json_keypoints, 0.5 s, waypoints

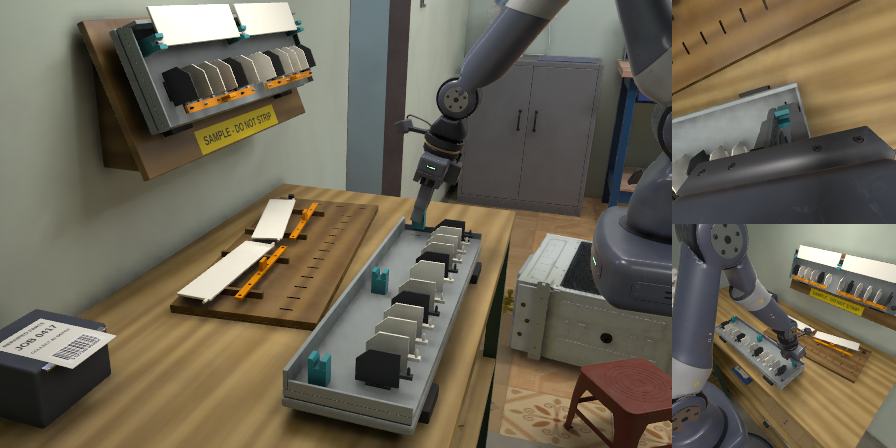R 478 -3 86, 26 0 -97, 0 -100 0, 17. Base. Camera 265 1096 467, 30 -89 -34, -94 -33 2
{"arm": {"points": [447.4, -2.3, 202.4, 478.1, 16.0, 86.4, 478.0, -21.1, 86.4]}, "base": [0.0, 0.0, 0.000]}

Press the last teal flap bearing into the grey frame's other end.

{"arm": {"points": [448.7, -4.7, 198.4, 479.5, 5.1, 82.4, 479.4, -15.0, 82.4]}, "base": [-0.3, 0.3, 0.000]}
